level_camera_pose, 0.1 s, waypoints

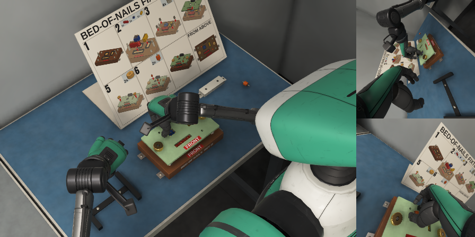R -63 1082 792, -2 100 3, -54 -4 84, 13, tips 15 27 125, 16 66 126, 6 43 74, -10 40 65, -22 40 59. L -183 1016 630, -33 90 29, -55 7 -83, 46, tips 15 -17 124, 24 -78 126, 6 -78 126, -10 -40 66, -22 -39 60. Camera 1156, -1 80 61, 100 1 0
R484771448498600503446496584013t500500500i500500500m500500500r500500500l500500500 L454754407467590529445507417046t500500500i500500500m500500500r500500500l500500500

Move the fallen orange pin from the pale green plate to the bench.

R484768448498600504447496585012t500499500 L454754408467590529445507417046t500501500r500501499
